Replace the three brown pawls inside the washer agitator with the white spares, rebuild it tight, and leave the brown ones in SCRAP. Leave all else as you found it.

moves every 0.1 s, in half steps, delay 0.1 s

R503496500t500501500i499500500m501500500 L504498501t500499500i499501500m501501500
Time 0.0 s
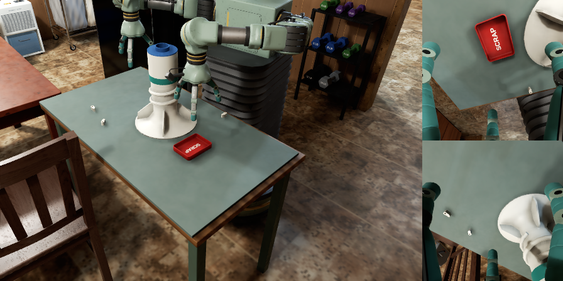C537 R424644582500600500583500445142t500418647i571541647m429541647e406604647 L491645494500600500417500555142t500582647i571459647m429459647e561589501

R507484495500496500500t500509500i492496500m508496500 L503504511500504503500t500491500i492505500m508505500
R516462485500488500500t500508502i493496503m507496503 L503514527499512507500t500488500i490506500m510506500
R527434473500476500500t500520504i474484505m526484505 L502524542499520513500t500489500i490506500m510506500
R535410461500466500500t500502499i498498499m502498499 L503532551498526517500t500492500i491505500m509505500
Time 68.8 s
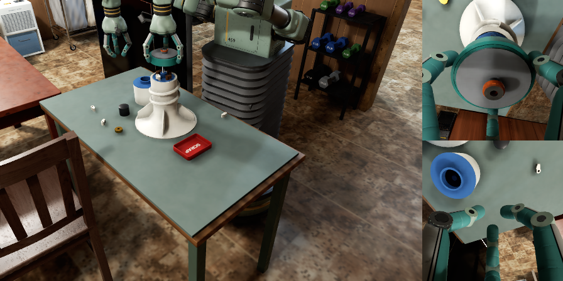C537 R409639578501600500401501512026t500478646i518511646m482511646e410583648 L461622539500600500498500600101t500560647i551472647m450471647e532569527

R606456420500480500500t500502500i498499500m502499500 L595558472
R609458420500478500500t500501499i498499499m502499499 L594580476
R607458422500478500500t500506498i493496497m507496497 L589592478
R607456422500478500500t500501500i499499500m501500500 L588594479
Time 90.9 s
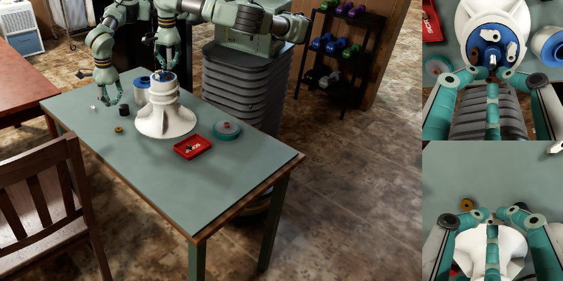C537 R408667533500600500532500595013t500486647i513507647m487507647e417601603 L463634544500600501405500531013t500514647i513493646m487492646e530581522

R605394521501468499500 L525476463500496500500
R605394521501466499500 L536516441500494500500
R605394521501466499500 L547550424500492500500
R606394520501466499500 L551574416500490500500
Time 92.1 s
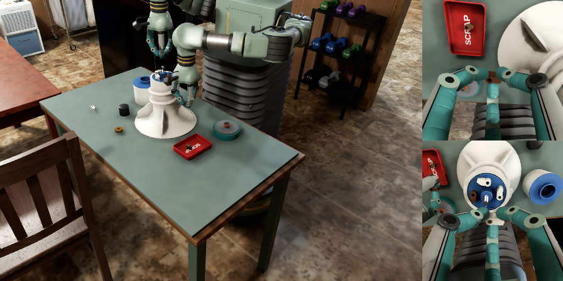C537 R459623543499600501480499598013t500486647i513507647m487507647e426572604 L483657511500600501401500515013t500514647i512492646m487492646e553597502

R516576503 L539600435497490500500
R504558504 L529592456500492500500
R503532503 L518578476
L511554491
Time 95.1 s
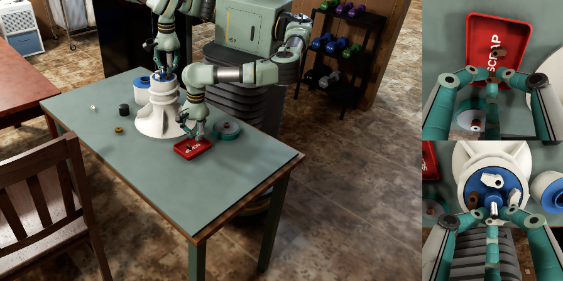C537 R462640544500600502473498596013t500486647i512507647m487507647e423582601 L490681498500600500400500509013t500514647i512492646m487492647e560612499

Rt500501500i499500500m501499500 L507540501
Rt500499500i501500500m499500500 L504540501m502502498
R502500504t500498500i502501500m498501500 L504526501t500499500i499500500m501501500
R503498505t500500499i501500500m500500499 L503514503t500501500i501500500m499500500
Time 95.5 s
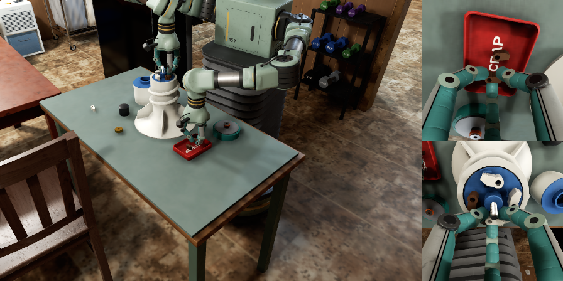C537 R462640544500600502473498596014t500485647i513507647m486507648e423582601 L491687498500600500400500509013t500514647i512492646m487492646e560616499

R503494505t500499500i502501501m499501500 Lt500502500i502499500m498499500
R503490505t500494500i506505501m495503500 Lt500504500i503498500m497498500
R502484504t500493500i507505501m496503500 Lt500505500i504497500m496497500
R501476501i504503500 L501494501t500501500i499500500m501500500
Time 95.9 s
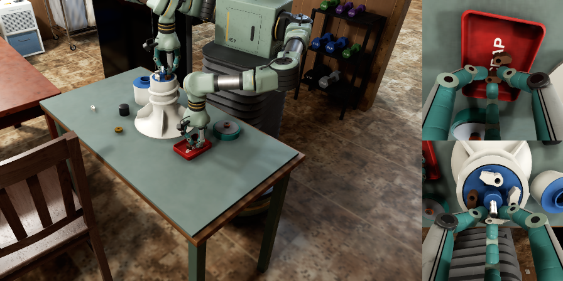C537 R463640544500600502473498596018t500483647i515508647m485508647e423582601 L491689498500600500400500509017t500516647i514491646m485491647e561617499

R501462501t500499500 L501478501i499501500m502501500
R501448501 L500456503m502502500
R496436502500502500500 L495424509500498500500
R488432505500506500500 L490400518500494500500
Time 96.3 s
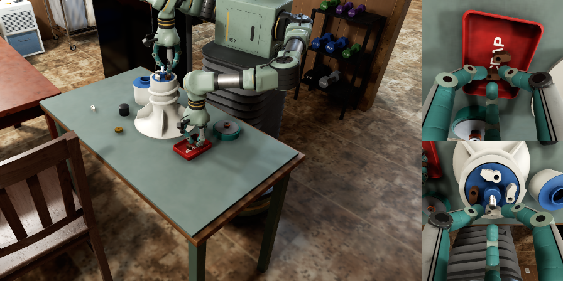C537 R463635544500600502473498596027t500478647i519511647m482510647e424579602 L491686498500600500400500509018t500517647i514491646m485491647e561615498

R462454509500512500500 L478386534500492500500
R434484514500518500500 L466384550500490500500
R406522518500526500500 L455386565499488499500i500500501
R389548519499534501500 L449390572499486499500
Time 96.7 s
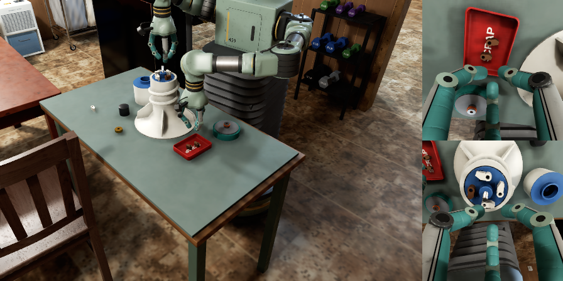C537 R458627545500600502478498598027t500479647i519511647m482510647e424574605 L488669502499600500400499505018t500517647i514491646m485491647e558605499

R382564521499540501500 L446392575500486500500e435444536
R382570521499544501500 L446394575500486500500
R385570521499544501500 L449394575500486500500
R385570521499546501500 L449394575500486500500
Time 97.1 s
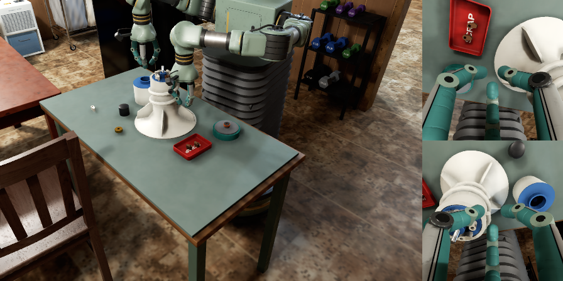C537 R439636548500600501499499600027t500479647i519511647m482510647e417581614 L479652514500600500400500497018t500517647i514491647m485491647e549594505

R388570520499548501500 L449394575500486500500
R388568520499548501500 L449398575500486500500
R389568519499548501500 L450412571500488500500
R389568519499548501500 L457436563501492501500
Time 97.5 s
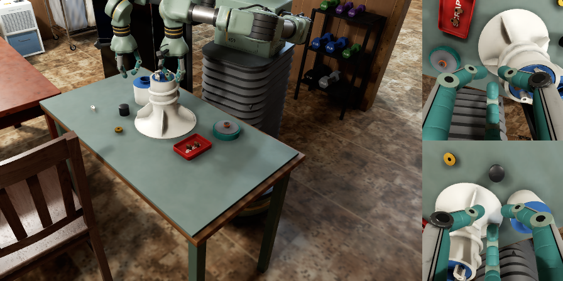C537 R420648551501600501526499597027t500479647i519511647m482510647e412589621 L470635526500600500401500489018t500517647i514491647m485491647e539583514

R389570519499546501500 L469476547501494501500
R386572519499546501500 L482514529
R386574519500544503500 L492540515
R389578519500542503500 L499548507
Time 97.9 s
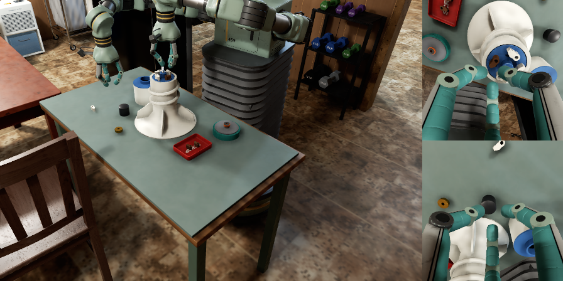C537 R401660554501600500550499586027t500479647i519511647m482510647e409597624 L463629535500600500401500485018t500517647i514491647m485491647e532579521

R403584518499536501500 L503536503
R420588514499530501500 L504518501
R448580510499522501500
R473564506
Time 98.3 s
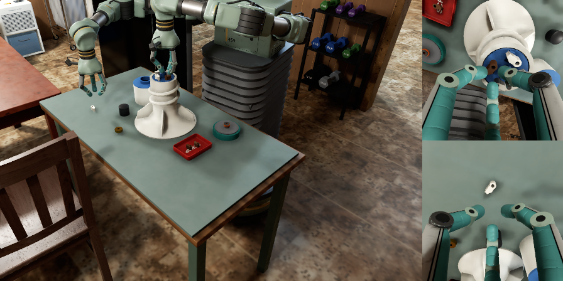C537 R383674556501600500568499573027t500479647i519511647m482510647e409606622 L462635535500600500401500485018t500517647i514491647m485491647e531583520

R492540503
R501518501500502500500
hold
R504496501
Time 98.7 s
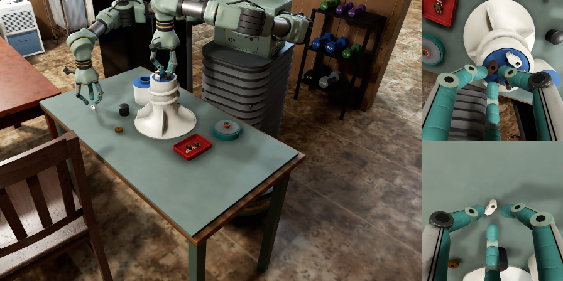C537 R379683557500600500572500569027t500479647i519511647m482510647e409612620 L462635535500600500401500485018t500517647i514491647m485491647e531583519

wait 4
R504494501 L506498500
hold
hold
hold
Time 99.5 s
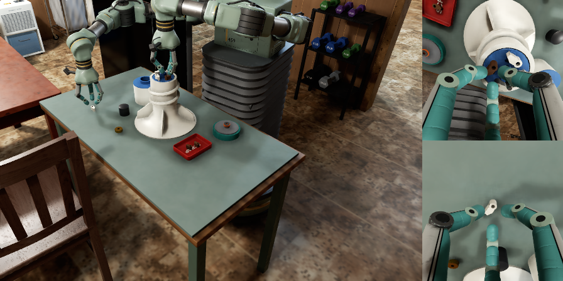C537 R380683557501600500572500569027t500479647i519511647m482510647e409611620 L463635535500600500401500485018t500517647i514491647m485491647e531583519

hold
R504516501500502503500 L501508501500492500500
R504534501500504503500 L501516501500486500500
R506544503 L502522504500486500500
R504540501t500505500i495497500m505498500 L503520503
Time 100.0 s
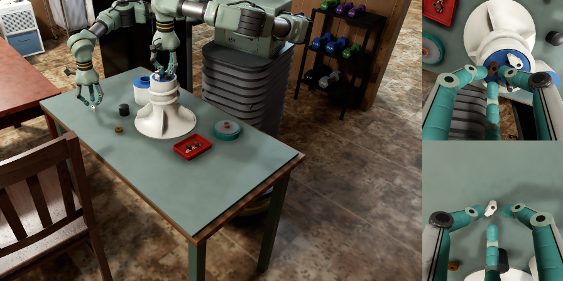C537 R380686557500600500573500568027t500479647i519511647m482510647e409614620 L462637535500600500402500480018t500517647i514491647m485491647e531585519

R504524501t500506500m505497500 L503516503
Rt500506500i495497500m506497500 L504514501
Rt500506499i494497499m506497499
Rt500506499i494497499m506497499
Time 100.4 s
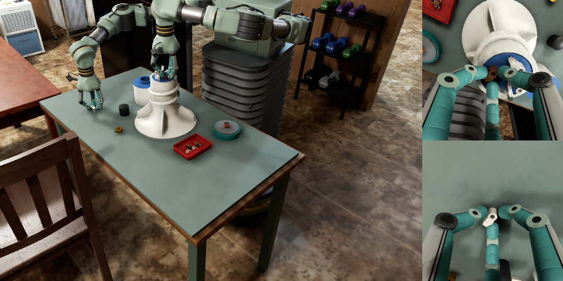C537 R380691557500600500573500568017t500484647i515508647m486508647e409616620 L462640536500600500402500478017t500517647i514491647m486491647e531587518

Rt500502499i498499499m502499499
Rt500503499i496497498m504497498 L501500501t500496500i496503500m502503501
Rm504497497 Lt500495500i495503500m503503501
Lt500499500i495503500m501502501
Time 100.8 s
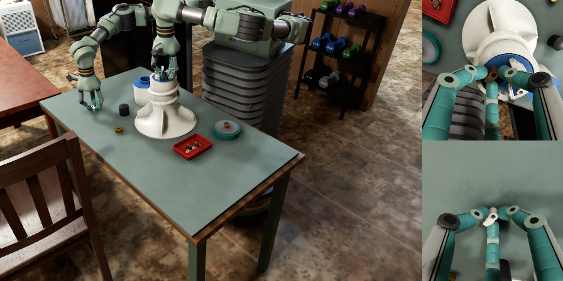C537 R380691557500600500573500568014t500486647i513508647m488508647e409616620 L463640536500600500402500478016t500517647i514492647m488492646e531587518

Rt500503498i497498498m503497498 Lt500497498i496503497m502503498
R503496500 L503500500
R503486500 L503490500i496502497
R503474500 L503474500
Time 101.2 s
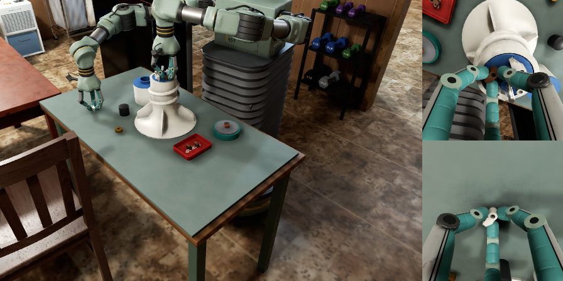C537 R380691557500600500573500568013t500485647i513507647m488507647e409616620 L462640536500600500402500478013t500516647i513493647m488492647e531587518

R504474501 L503450500
R503482503 L506432500
L508428494t500498499i497503498m504500498
L512438484e505470510
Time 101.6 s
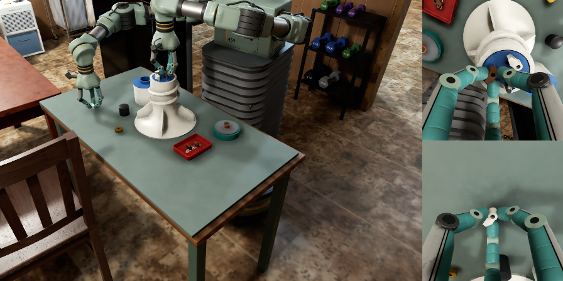C537 R380688557500600500573500568013t500485647i513507647m488507647e409614620 L462633535500600500402500478013t500515646i512492647m488494646e531581520

L522474461
L533514436
L543554415
L548580404500502500500
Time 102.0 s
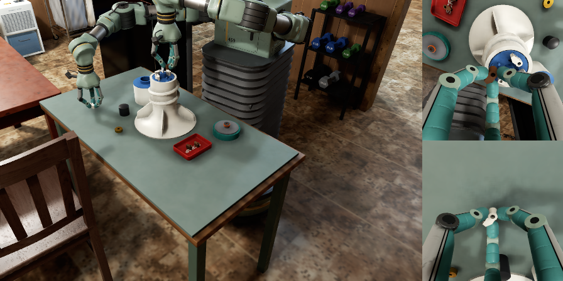C537 R380688557500600500573500568013t500485647i513507647m488507647e409614620 L466630529500600500402500478013t500515646i513492647m489493646e536581516

L550594402
Ri498497499m502497499 L550598402499504499500
L550598402
L550598402
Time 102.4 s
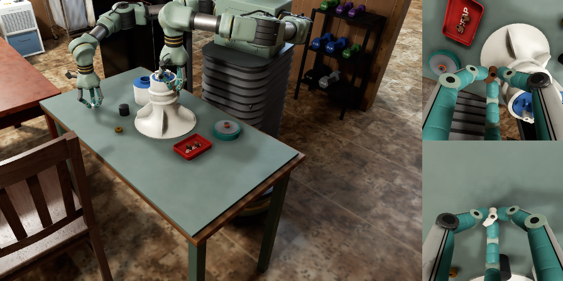C537 R380688557500600500573500568013t500485647i513507647m488507647e409614620 L472643514500600500402500479013t500515646i513492647m489493646e543589509

R504496501 L550598402499502501500
L549602407
L543604415499502501500
L537606431500502500500
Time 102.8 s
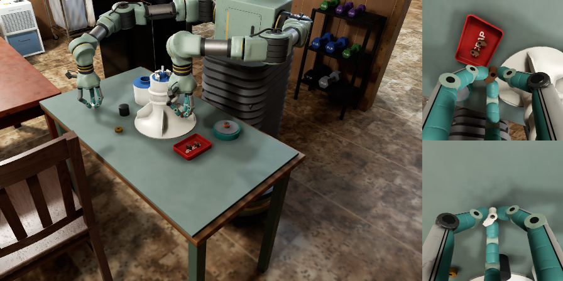C537 R380688557500600500573500568013t500485647i513507647m488507647e409614620 L480660498500600500402500480013t500515646i513492647m489493646e551599503

L524594455
L516576476500502500500
L508546491
hold
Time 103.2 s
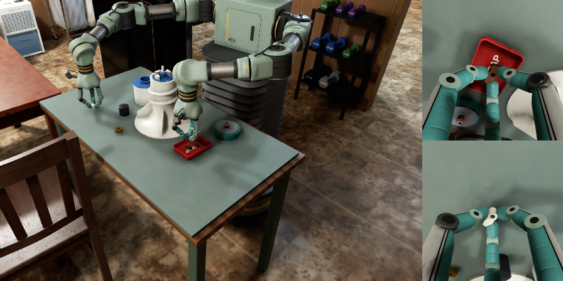C537 R380688557500600500573500568013t500485647i513507647m488507647e409614620 L485676489500600500402500481013t500515646i513492647m489493646e554609501

hold
hold
hold
R507476501500494500500 L500514503
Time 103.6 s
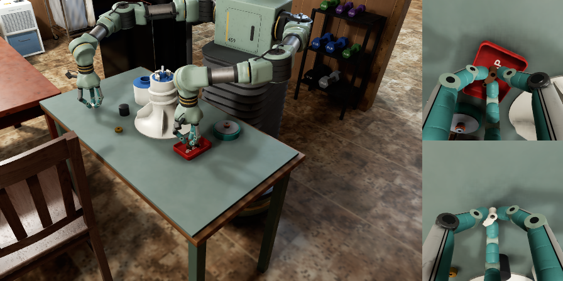C537 R380688557500600500573500568013t500485647i513507647m488507647e409614620 L485679488500600500402500482013t500515646i513492647m489493646e554611501

R515454498500488500500 L500530503m502500500
R536428492500478500500 L500542503
R559414485500468500500 L503538503t500499500i497502499
R580410480500458500500 L504526501i499501500m501500500
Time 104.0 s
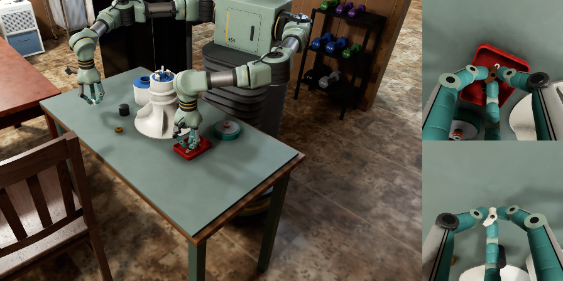C537 R383681556500600500568500573013t500485647i513507647m488507647e409611621 L484684489500600500402500482013t500515646i513492647m489493646e554613501

R591414479500452500500 L504512501t500501500i501500500m500500499e495522503
R595422478501450499500 Lt500502500i502499500m498499500
R594428479501450499500 Lt500504499i503498499m497498499
R589434478501450499500 Lt500504500i503498500m496498500
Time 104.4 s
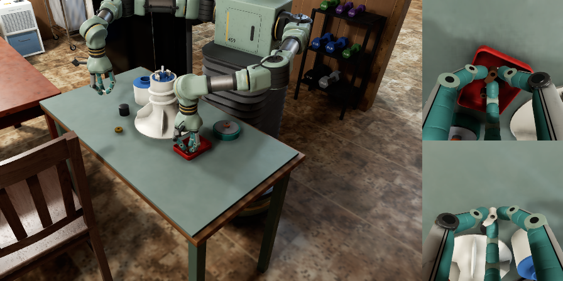C537 R397667552500600500546500589013t500485647i513507647m488507647e409602623 L485687489500600500402500482016t500517647i514492647m488493646e554617501

R587436478500450500500 L501494501i503498500
R585438480500450500500 L501476501t500510501i509495500m490494501
R584440481501450499500 L504454504t500518500i516491500m483490501
R581440481501450499500 L513432512500506500500t500524500i521488500m477487501
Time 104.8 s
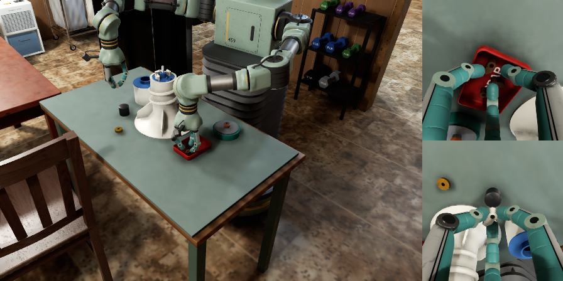C537 R411657549500600500519500598013t500485647i513507647m488507647e411596620 L484685489500600500402500482030t500524647i520488647m481489646e554616501

R581440481501450499500 L528422525500512500500t500527500i524486500m475486500
R582440480500450500500 L554428551500522500500t500527500i525486500m475485500
R582440480499450499500 L578442572500528500500t500524499i523487499m477487499
R585440480499450499500 L596458591501536501500t500516499
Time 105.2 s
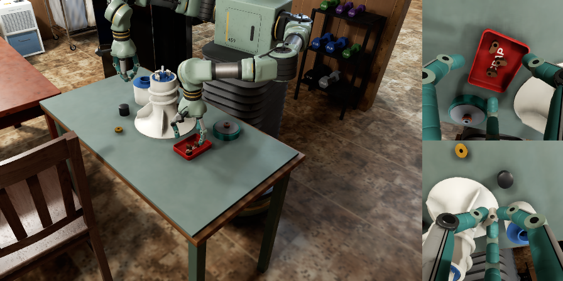C537 R425647545500600500487500599013t500485647i513507647m488507647e414587615 L491673495500600499400500492102t500560647i551471647m450471647e562607498

R585438480500452497500 L605472599501540501500i508495499
R587438478501452499500 L606482603500542500500
R589436478501450499500 L606492603501542499500
R594434476500450500500 L597506595501538499500
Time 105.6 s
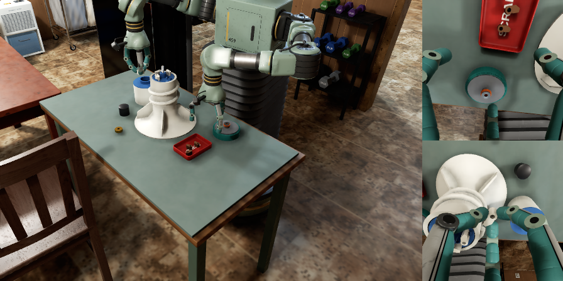C537 R438638542501600501464500593013t500485647i513507647m488507647e418582611 L505669509499600499401499512119t500568646i558466647m442466646e573605496

R598432477499450499500 L587524583501532499500
R602436476499454499500 L560542559501522499500
R601450477499458499500 L534548533501512499500
R580486480500468500500 L514536515
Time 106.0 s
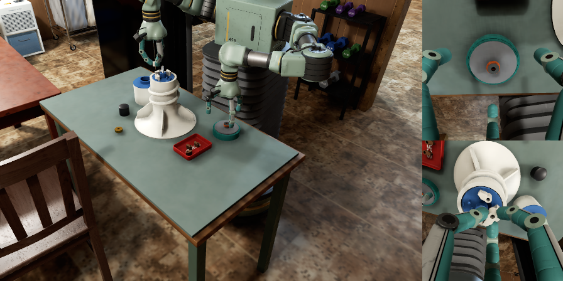C537 R454628538501600500439500579013t500485647i513507647m488507647e424575604 L518673522499600499404500529119t500568646i558466647m442466646e582606495

R555522487500478500500 L503520505
R527550494500488500500
R511556499
R503540503 L500498503
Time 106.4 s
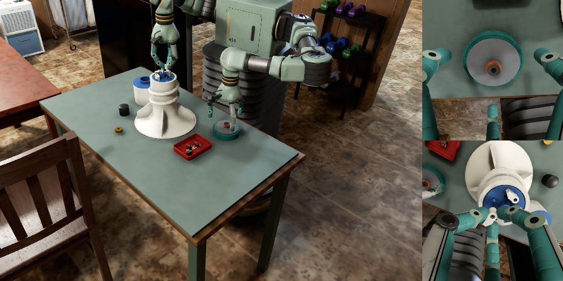C537 R463631536501600501429500571013t500485647i513507647m488507647e429574597 L519677523500600500405500530119t500568646i558466647m442466646e583609494

hold
R502504504
hold
hold
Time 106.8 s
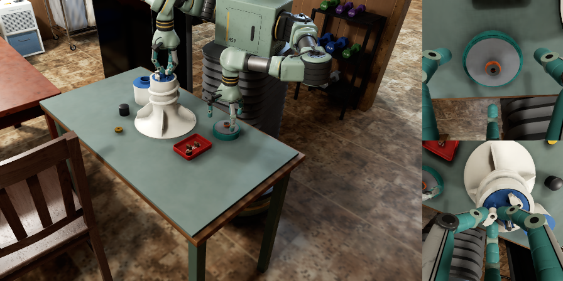C537 R463635536501600500429500571013t500485647i513507647m488507647e428577597 L519677523500600500405500530119t500568646i558466647m442466646e583609494

hold
hold
hold
R497500503 L497498503
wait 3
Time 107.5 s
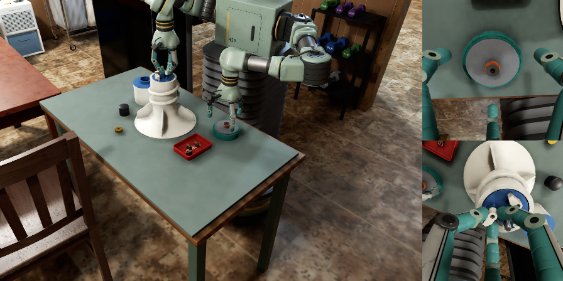C537 R462635536501600500429500571013t500485647i513507647m488507647e427578597 L519677523500600500404500530119t500568646i558466647m442466646e582609494

hold
R501504501
R501508501
R500514500
R499514501
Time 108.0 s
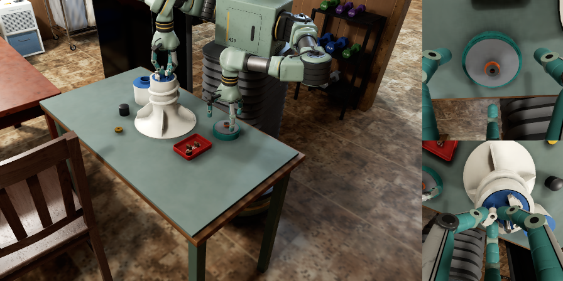C537 R462637536501600500429500571013t500485647i513507647m488507647e427578597 L519677523500600500404500530119t500568646i558466647m442466646e582609494

R500514503
R500512503
hold
hold
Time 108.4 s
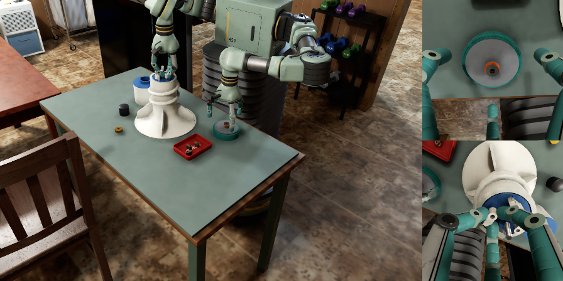C537 R462639536501600500429500571013t500485647i513507647m488507647e427580597 L519677523500600500404500530119t500568646i558466647m442466646e582609494

hold
hold
R501502501t500508497i493495496m507494496 L504512501
R501506501m508494496 L507528501
Rt500502499i498498499m502498499 L507548501
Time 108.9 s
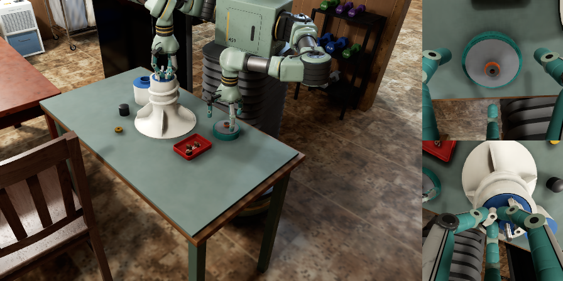C537 R462640536501600500429500571012t500486647i512507646m488507647e426580596 L519678523500600500404500530119t500568646i558466647m442466646e582609495

Rt500499500i501501500m499501500 L504558501
R503500500t500497500i503501501m497501501 L501558501
R503498500t500500499i501500500m499500500 L500548503t500493500i496502500m505503500
R503496500t500499500i502501500m497501501 L500530503t500486500i489506500m511506500
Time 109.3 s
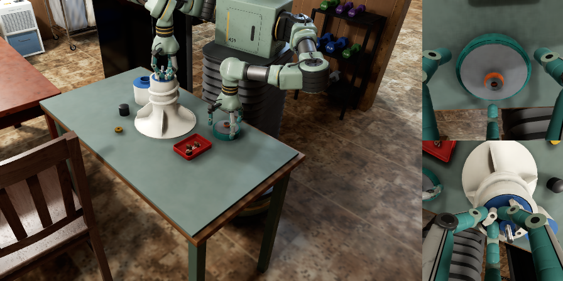C537 R462640535501600500429500571015t500483647i514508647m488507646e426581596 L520688523500600500405500530119t500568646i558466647m442466646e583615495

R503492500t500495500i505503500m493503500 Li489506500
R501484501i506503500m492504500 Lt500499501i497502501m503502501
R501476501t500496500i506503500m494503500 Lt500495501i493505501m508505501
R501462501i502501500m498501500 Lt500488500i484510500m517511500
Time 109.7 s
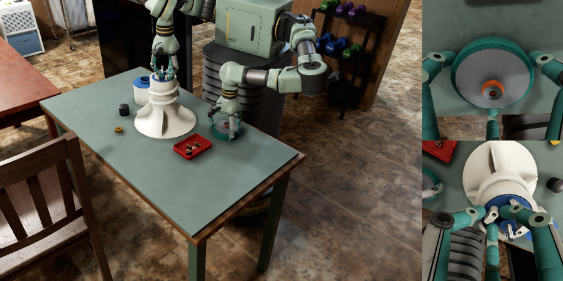C537 R462639535501600500429500571025t500479647i518510647m482510647e427580596 L520690523500600500404500530105t500560647i552470647m448470646e582618495

R500448503 Lt500483499i479512499m521513499
R495432506m501500500 Li480511499
R487426515 Lt500485500
R461440535i499500500 L501498501
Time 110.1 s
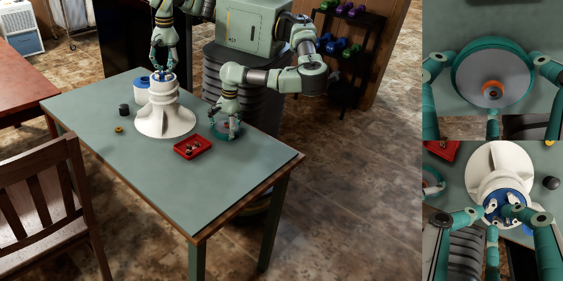C537 R462629536501600500429500571027t500479647i519511647m481511647e429574598 L520690523500600500405500530101t500559647i551471647m450471647e582618495

R434464556 L501496501
R409494575 L501480501
R397514585 L497460503
R393526590 L488430505
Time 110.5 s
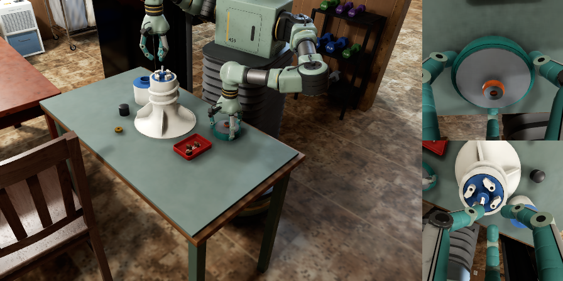C537 R451625544501600500429500571027t500479647i518511647m482511647e424572606 L520689523500600500405500530101t500559647i551471647m450471647e583617495

R392530591 L474408509
R393532590 L458396514500502500500
R393534590501500501500 L446394519
R393534590 L436398521
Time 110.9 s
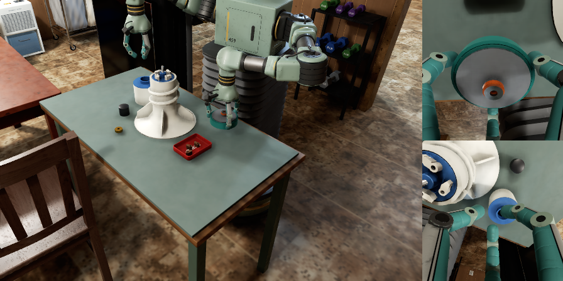C537 R433631558501600500429501571027t500479647i518511647m482511647e415576624 L515675524500600500405500530101t500559647i551471647m450471647e580609495

R393532590 L432400522
R396532587 L429402522
R401530583 L429404522
R418526571 L429404522
